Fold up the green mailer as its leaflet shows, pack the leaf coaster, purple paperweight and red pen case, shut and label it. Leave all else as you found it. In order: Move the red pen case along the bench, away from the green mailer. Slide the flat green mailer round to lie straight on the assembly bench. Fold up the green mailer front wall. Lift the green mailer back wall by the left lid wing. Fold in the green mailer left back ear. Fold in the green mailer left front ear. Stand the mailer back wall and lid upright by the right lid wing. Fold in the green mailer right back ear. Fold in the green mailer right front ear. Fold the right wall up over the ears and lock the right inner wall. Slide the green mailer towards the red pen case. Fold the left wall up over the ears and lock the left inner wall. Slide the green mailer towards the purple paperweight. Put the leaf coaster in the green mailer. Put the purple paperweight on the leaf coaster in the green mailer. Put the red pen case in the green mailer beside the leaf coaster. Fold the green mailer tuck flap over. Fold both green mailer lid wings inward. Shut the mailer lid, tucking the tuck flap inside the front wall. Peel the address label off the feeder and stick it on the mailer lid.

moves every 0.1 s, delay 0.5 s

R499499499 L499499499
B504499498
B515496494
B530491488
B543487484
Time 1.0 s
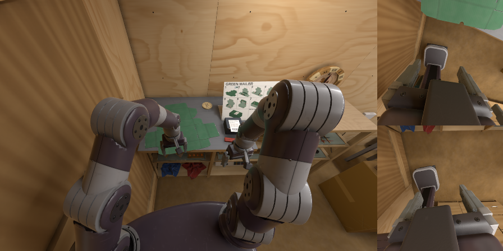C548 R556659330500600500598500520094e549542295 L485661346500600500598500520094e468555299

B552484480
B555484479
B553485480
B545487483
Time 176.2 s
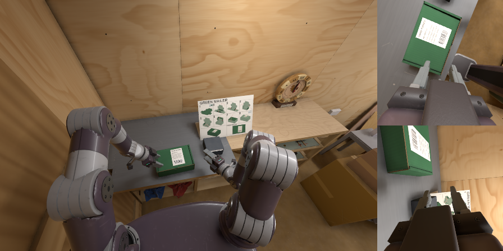C548 R527688360441524577485403519050e564605320 L460684345543588519540501408050e439569310

hold
hold
hold
L499500499
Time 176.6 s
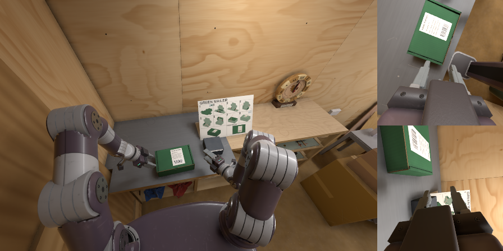C548 R527688360441525577485403519050e564605320 L453681343543588519540500408050e435565307

hold
hold
hold
hold
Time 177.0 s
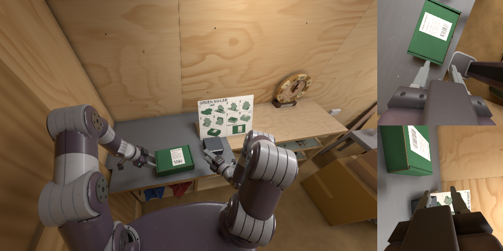C548 R527688360441525577485403519050e564605320 L453681343543588519540500408050e435565307

hold
hold
hold
hold
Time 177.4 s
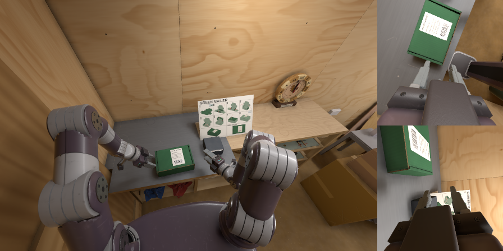C548 R527688360441525577485403520050e564605320 L453681343543588519540500408050e435566307

done
